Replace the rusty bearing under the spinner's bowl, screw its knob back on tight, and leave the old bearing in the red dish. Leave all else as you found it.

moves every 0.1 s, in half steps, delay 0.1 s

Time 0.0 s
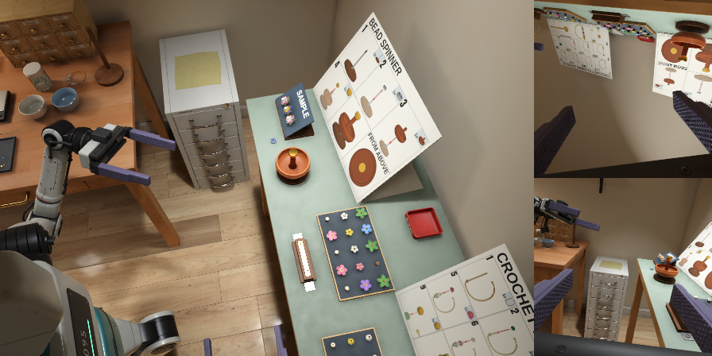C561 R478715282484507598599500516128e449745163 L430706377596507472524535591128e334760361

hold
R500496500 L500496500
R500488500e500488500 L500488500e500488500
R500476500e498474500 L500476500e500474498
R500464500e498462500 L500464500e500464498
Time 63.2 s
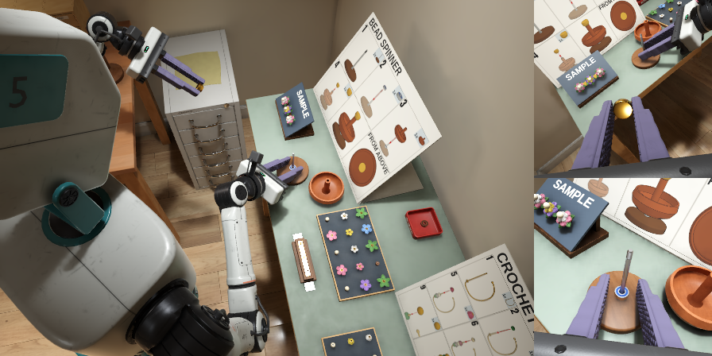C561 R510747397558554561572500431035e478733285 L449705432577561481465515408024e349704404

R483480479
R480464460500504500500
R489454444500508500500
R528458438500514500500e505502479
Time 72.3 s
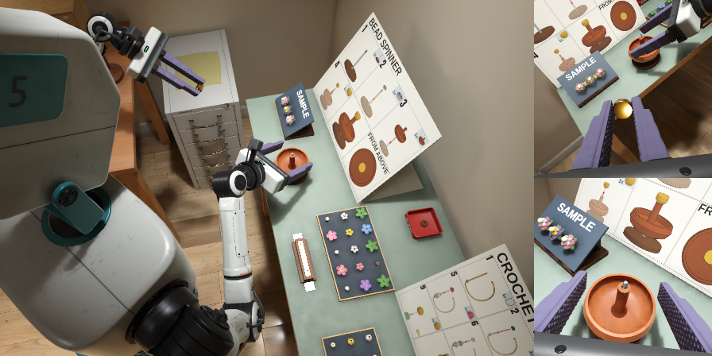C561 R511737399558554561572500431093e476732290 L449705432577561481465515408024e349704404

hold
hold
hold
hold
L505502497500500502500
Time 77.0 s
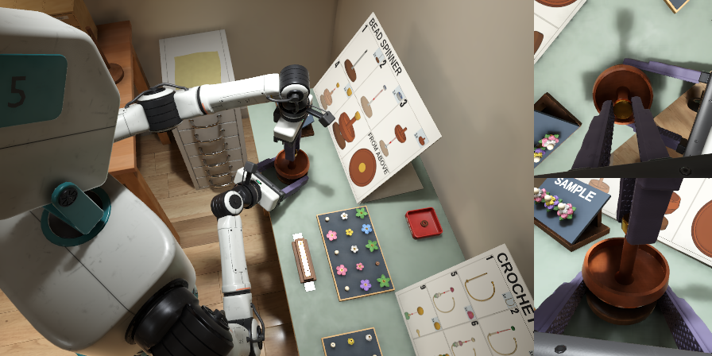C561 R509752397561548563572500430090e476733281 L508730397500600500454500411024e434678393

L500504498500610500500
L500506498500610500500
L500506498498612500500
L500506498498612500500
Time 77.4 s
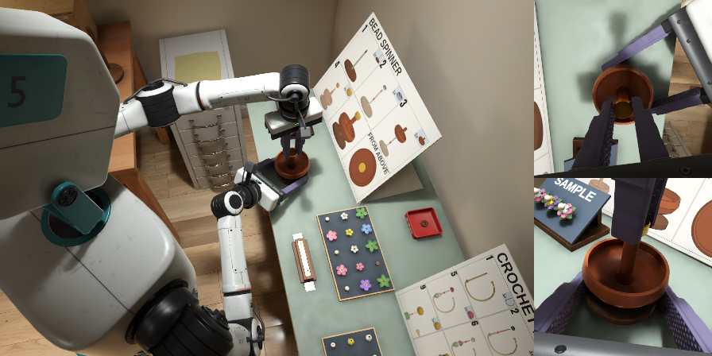C561 R509752397561548563572500430090e476733281 L508730397500600500404500472024e434675395

L500506498500612500500e500498502
L500506498500612500500
L500506498498612500500
L500506498498612500500
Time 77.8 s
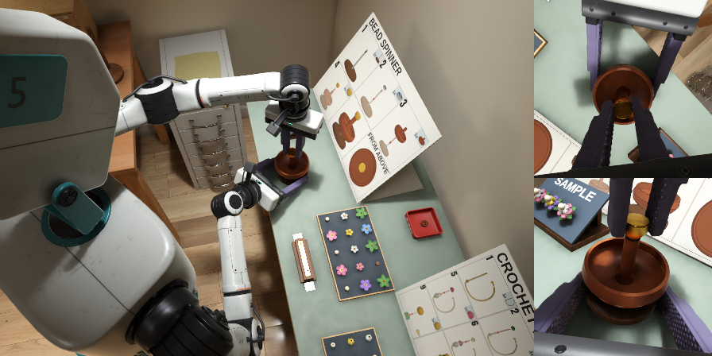C561 R509752397561548563572500430090e476734281 L508730397500600500415500553024e434673396

L500506498500610500500
L500506498500610500500
L500506498498612500500
L500506498498612502500
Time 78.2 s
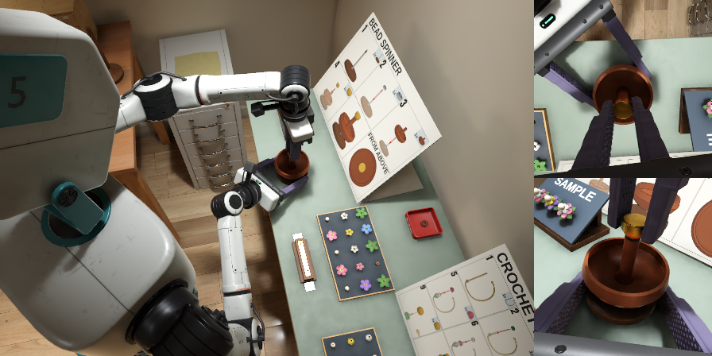C561 R509752397561548563572500430090e476734281 L508730397500600500481500598024e433671396

L500506498500612500500
L500506498500612500500e498502502
L500506500498612500500
L500506498500612500500
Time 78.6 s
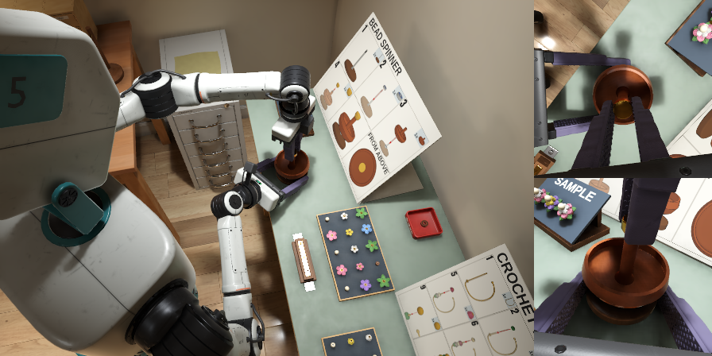C561 R509752397561548563572500430090e476734281 L508730396500600501561500579024e433669397

L500506500500612500500
L500506500500612502500
L500506500500610502500
L500506500500610500500
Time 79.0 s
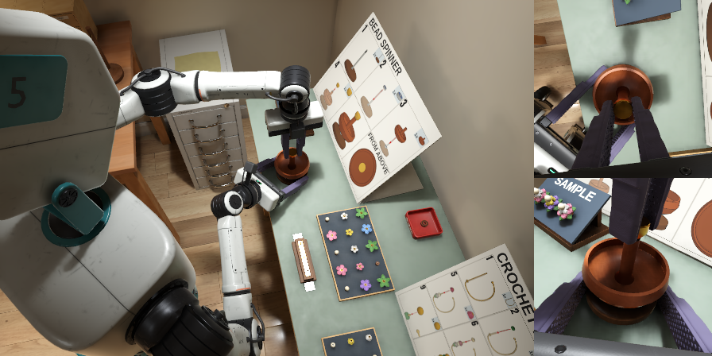C561 R509752397561548563572500430090e476734281 L508730396500600501600500508024e433668398

L500506500500612500500
L500506500500612500500
L500506500500612500500
L500506498500604500500
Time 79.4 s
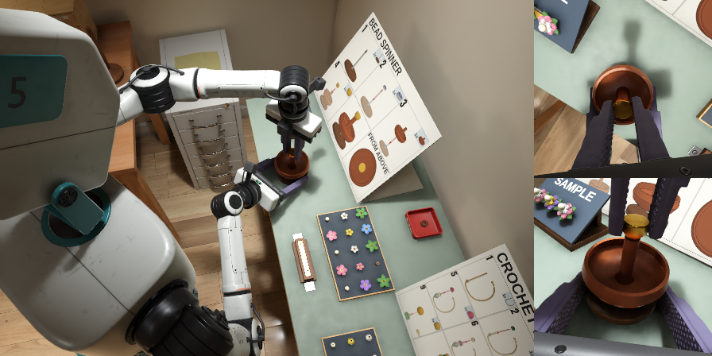C561 R509752397561548563572500430090e476734281 L508730396501600500566500425024e432666399

L500506498500566500500
hold
hold
hold
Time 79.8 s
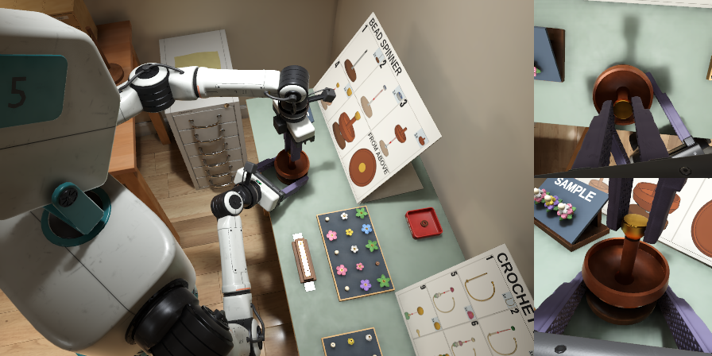C561 R509752397561548563572500430090e476734281 L508730396501600500542500409024e432666399

L500500500
hold
hold
hold
L500500500500500500510
L500500500500500500509
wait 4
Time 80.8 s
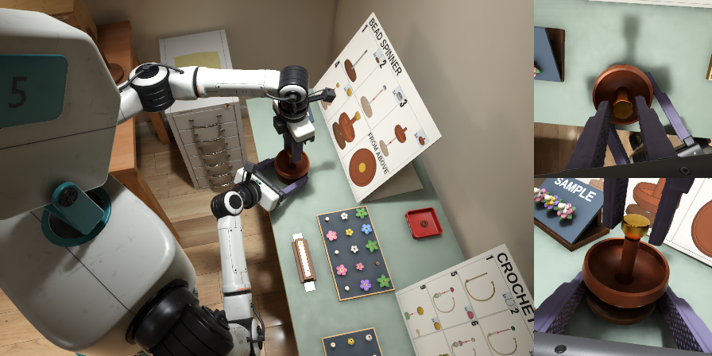C561 R509752397561548563572500430090e476734281 L508730396501600500542500409033e432666399

L500502500500484500500
L500504500500440500500
L502504500500404500500
L502502500500392500500
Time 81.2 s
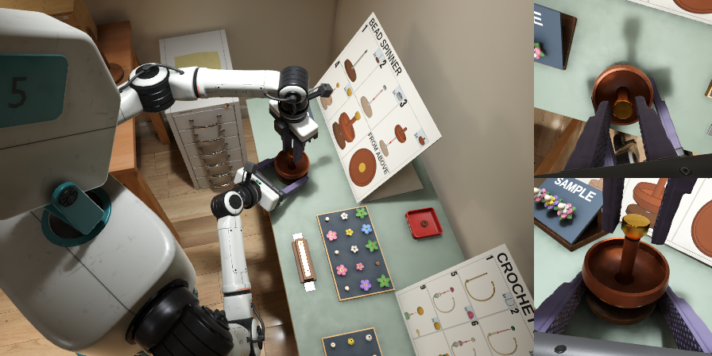C561 R509752397561548563572500430090e476734281 L508731396501600501567500425033e432666399

L500502500500390500500
L500500500500390500500
L500500500500390500500
L500500500500390500500
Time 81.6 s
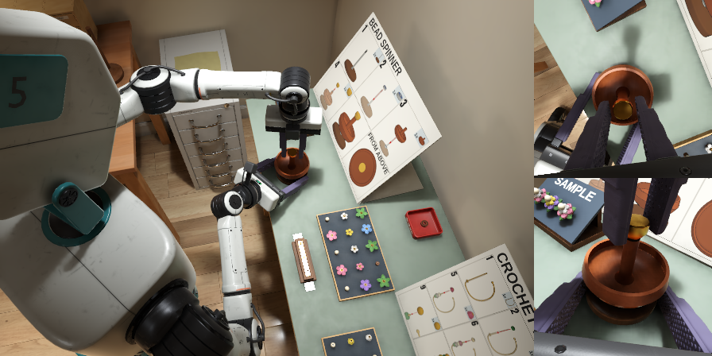C561 R509752397561548563572500430090e476734281 L508731396500600501600500499033e433667398

L500500500498390500500
L500500500500390500500e501512496
L500500500500390500500
L500500498500390500500
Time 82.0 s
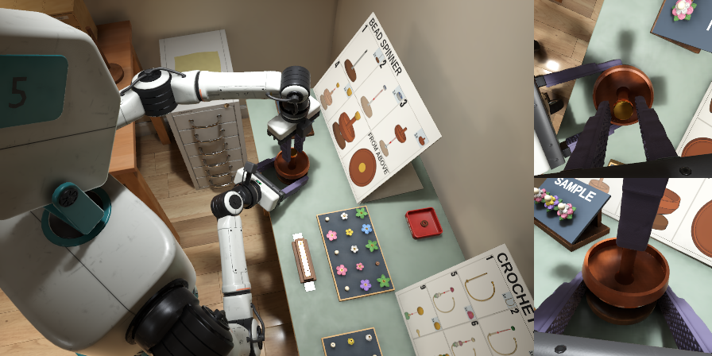C561 R509752397561548563572500430090e476734281 L508731396500600500560500580033e433668397

L500500500500390500500
L500500500500390500500
L500500502500390500500
L500500502500390500500
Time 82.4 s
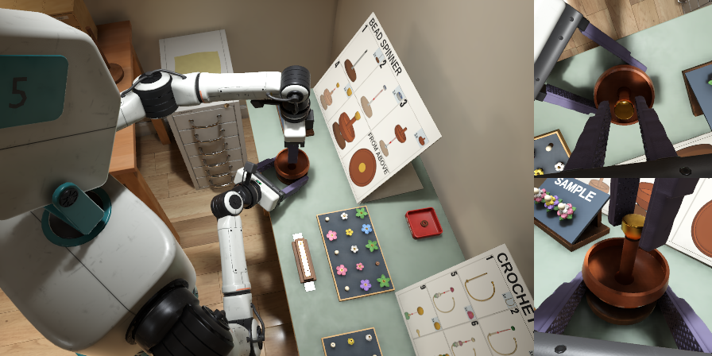C561 R509752397561548563572500430090e476734281 L508731396499600500491500600033e433669397

L500500500500390500500
L500500498500390500500
L500500500500390500500e503512496
L500500500500390500500
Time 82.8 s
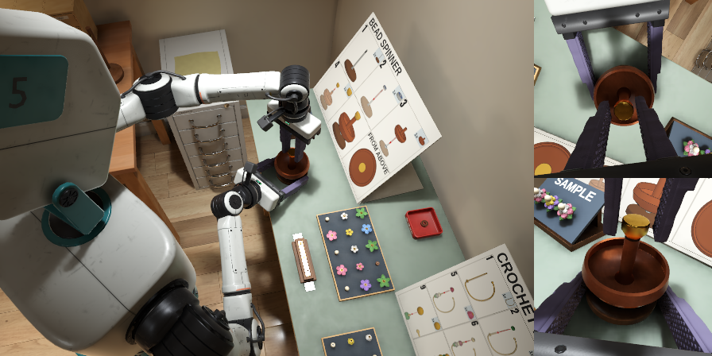C561 R509752397561548563572500430090e476734281 L508731396500600499420500560033e433670397

L500500500500390502500
L502500502500390502500
L502500500500390500500
L500500500502390500500
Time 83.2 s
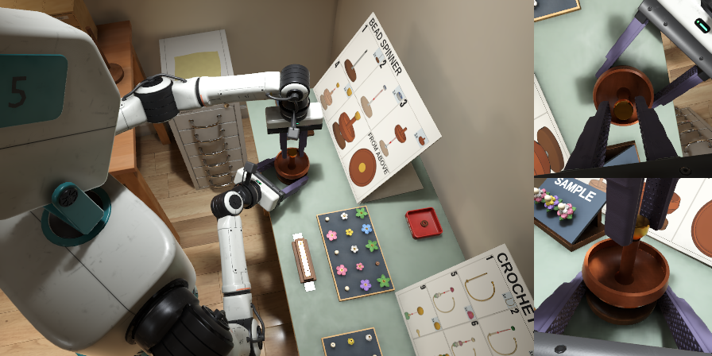C561 R509752397561548563572500430090e476734281 L508731396501600499404500471033e433673396

L500500500500408500500
L500500500500450500500
hold
hold
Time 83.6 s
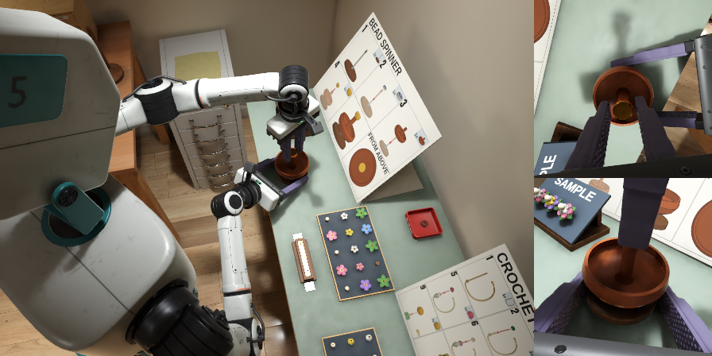C561 R509752397561548563572500430090e476734281 L508730396501600500425501434033e433674396

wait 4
L502502502
hold
L500500500
hold
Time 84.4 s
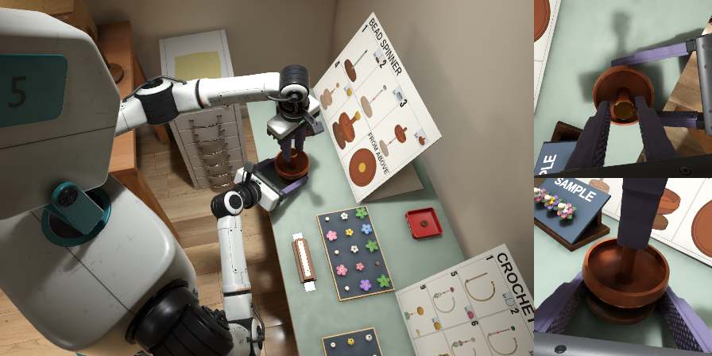C561 R509752397561548563572500430090e476734281 L508731397501600500425500434033e433674396

L500500500500500500467
hold
hold
hold
hold
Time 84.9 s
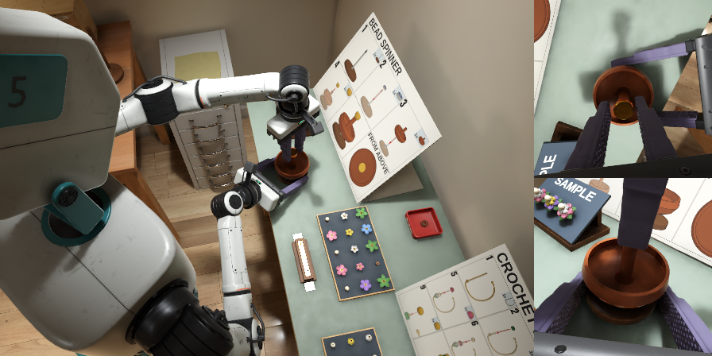C561 R509752397561548563572500430090e476734281 L508731396501600500425500434027e433674396

hold
L500500500500518500500
L500500500500560500500
L500500500500594500500e502498500
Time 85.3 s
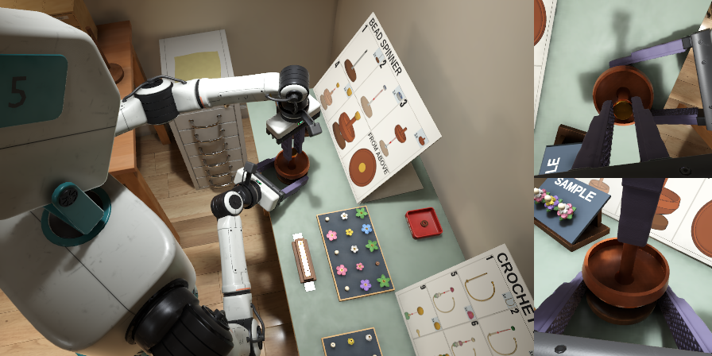C561 R509752397561548563572500430090e476734281 L508731396501600500413500451024e433673396

L500500500500608500500
L500500500500610500500
L502500500500610500500
L502500500500610500500
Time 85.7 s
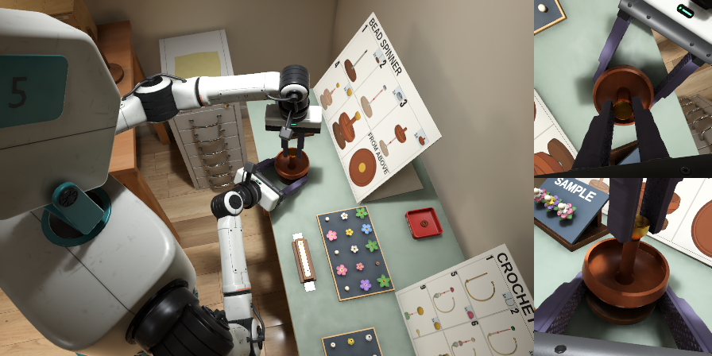C561 R509752397561548563572500430090e476734281 L508731396500600500402500520024e433672396

L502500500500610500500
L502502500500610500500
L502502500500610500500
L502502500500610500500
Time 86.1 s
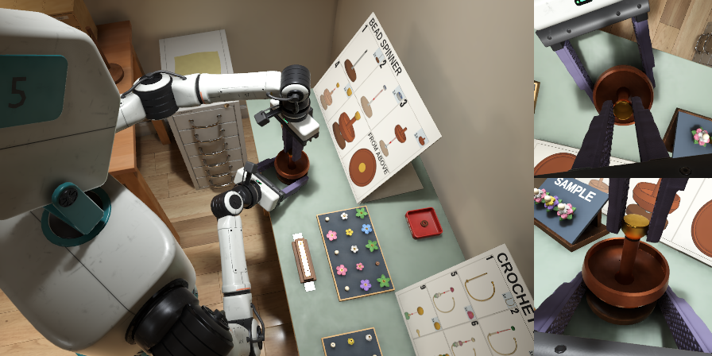C561 R509752397561548563572500430090e476734281 L508731396499600500449500586024e433670397

L502502500500610500500
L502502500500610500500
L502502500500610500500
L502502500500610500500
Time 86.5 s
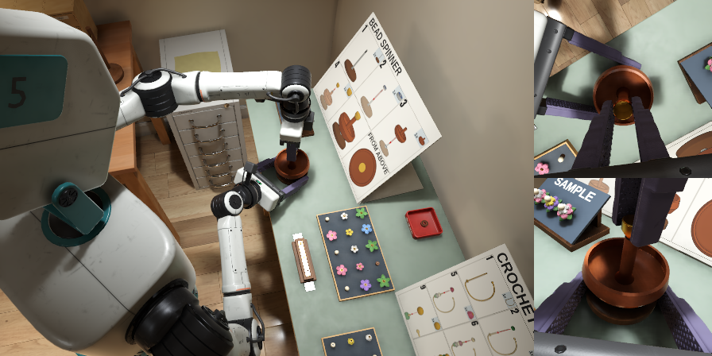C561 R509752397561548563572500430090e476734281 L508731397499600500530500596024e434668397

L502502500500610500500e496500501
L502502500498610498500
L502502500498610500500
L502502498500612500500
